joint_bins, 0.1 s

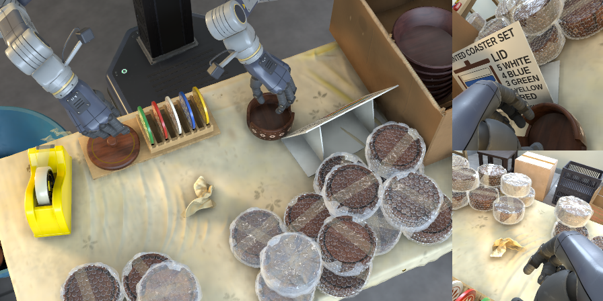R joints 68 76 -58 78 91 -78 10, 547 -357 181, -2 46 -89, 100 4 0, 19, tips 15 23 125, 15 71 126, 6 43 75, -10 41 66, -21 39 59. L joints -24 60 -21 60 -18 -105 65, 597 -24 83, 0 1 -100, -83 -56 0, 30, tips 15 -28 124, 21 -75 126, 3 -72 126, -14 -65 119, -30 -65 113. Torso joints 425. Camera 1364 -508 1408, -46 22 -86, 46 89 -2

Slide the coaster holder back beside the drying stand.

128 128 128 128 128 128 128 51 128 128 128 128 128 128 128 128 128 128 128 128 128 128 128 128 128 128 128 128 128 128 66 128 128 128 128 128 128 128 128 128 128 131 126 130 131 127 128
